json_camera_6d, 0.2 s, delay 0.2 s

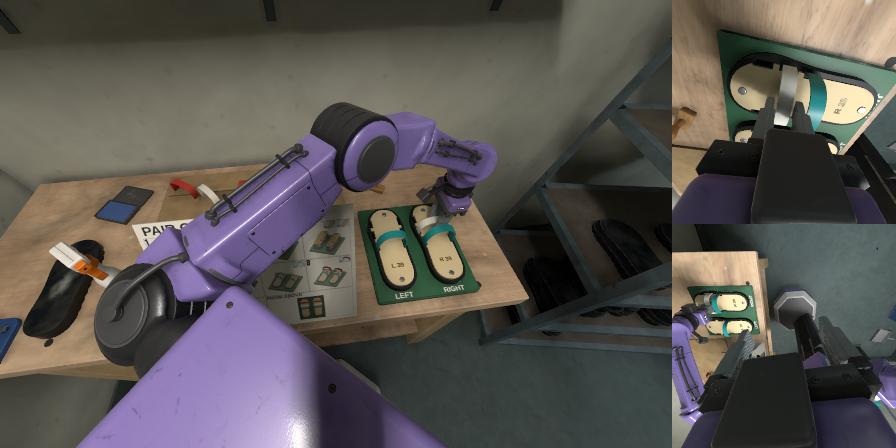R 422 41 215, 0 57 82, 30 78 -54, 94. L 284 -14 695, 0 57 82, 15 81 -56, 27. Base. Head 34 55. Camera 650, 0 -57 -82
{"right": {"position": [0.422, 0.041, 0.215], "rotation": [0.953, -0.247, 0.173, 0.302, 0.783, -0.545], "gripper": 0.094}, "left": {"position": [0.284, -0.014, 0.695], "rotation": [0.989, -0.123, 0.081, 0.148, 0.815, -0.561], "gripper": 0.027}, "base": [0.000, 0.000, 0.000], "head": [0.594, 0.965]}

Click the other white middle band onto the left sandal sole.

{"right": {"position": [0.423, 0.041, 0.216], "rotation": [0.953, -0.247, 0.173, 0.302, 0.783, -0.544], "gripper": 0.094}, "left": {"position": [0.230, -0.049, 0.679], "rotation": [0.946, -0.269, 0.183, 0.325, 0.775, -0.542], "gripper": 0.034}, "base": [0.000, 0.000, 0.000], "head": [0.593, 0.963]}
